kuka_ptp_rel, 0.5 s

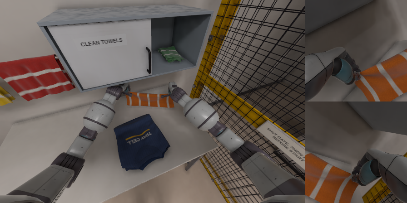R joints 42 30 -43 94 -3 -56 54, 819 -154 144, 41 -2 -91, 91 -5 41, 0, tips 22 44 154, 30 64 155, 6 63 155. L joints 34 23 -22 90 9 -48 23, 841 214 146, 41 -2 -91, -91 5 -41, 0, tips 22 -44 154, 32 -64 155, 6 -62 154. Torso joints 562. Base. Head 0 46. Camera 117 0 763, 69 0 -72, 0 -100 0

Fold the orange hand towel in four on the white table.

R: PTP_REL {A1 3.30, A2 -2.68, A3 0.60, A4 -6.98, A5 -1.22, A6 4.72, A7 -0.75}
L: PTP_REL {A1 4.32, A2 -2.50, A3 -0.07, A4 -7.14, A5 -1.06, A6 4.96, A7 -0.68}
L: SET_index({index_x 0.0, index_y 1.2, index_z 0.1})
L: SET_middle({middle_x 0.0, middle_y 1.5, middle_z -0.6})
